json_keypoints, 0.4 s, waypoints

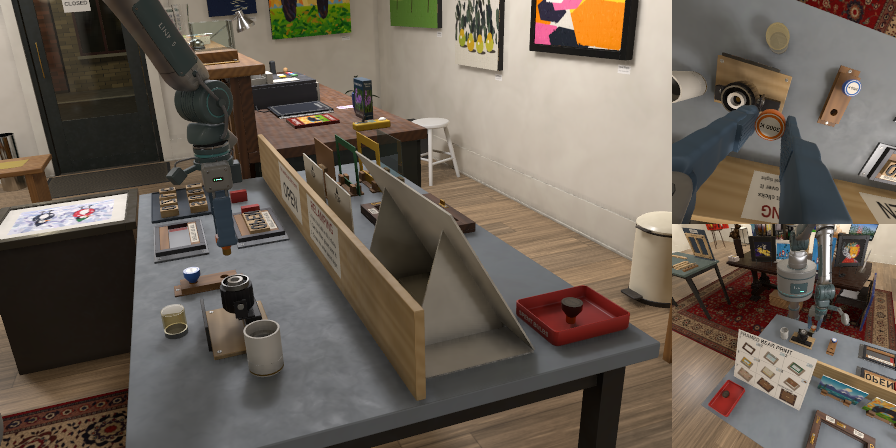R 619 28 162, 2 1 -100, 55 83 2, 33. Base. Camera -1 -817 559, 69 63 -36, 65 -76 -7
{"arm": {"points": [617.5, 27.0, 281.8, 604.9, 5.7, 161.4, 634.0, 49.9, 162.2]}, "base": [0.0, 0.0, 0.000]}

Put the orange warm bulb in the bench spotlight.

{"arm": {"points": [588.3, -24.6, 280.5, 577.3, -42.1, 160.5, 600.1, -6.8, 160.6]}, "base": [0.1, 0.4, 0.000]}
